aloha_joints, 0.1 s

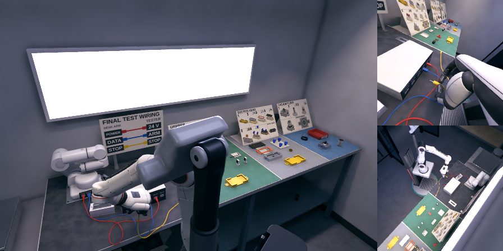R joints -17 3 127 -65 85 129, 469 -42 96, 23 -11 -97, -35 -93 2, 0, tips 24 53 154, 26 78 157, 9 64 89, -15 61 79, -31 59 72. Torso joints 483. Base. Camera -213 385 921, 59 -68 -42, -75 -66 2
[-0.303, 0.049, 2.223, -1.133, 1.478, 2.258, 0.00, 0.024, 0.053, 0.154, 0.026, 0.078, 0.157, 0.009, 0.064, 0.089, -0.015, 0.061, 0.079, -0.031, 0.059, 0.072, 0.483, 0.000, 0.000, 0.000]

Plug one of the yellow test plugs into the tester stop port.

[-0.304, 0.126, 2.252, -1.119, 1.363, 2.365, 0.00, 0.027, 0.070, 0.145, 0.029, 0.063, 0.148, 0.009, 0.064, 0.089, -0.014, 0.061, 0.080, -0.031, 0.059, 0.072, 0.483, 0.000, 0.000, 0.000]
